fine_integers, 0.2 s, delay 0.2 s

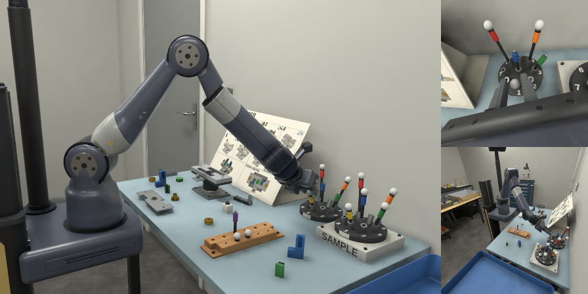R 641 -214 90, 78 16 -60, 26 -96 7, 27. Base. Camera -155 -959 480, 52 82 -24, 85 -53 2
64060,-21409,9045,-27356,-4049,-13747,2665,0,0,0

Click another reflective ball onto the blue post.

58772,-21461,12252,-27571,-4205,-13116,2665,2,6,4
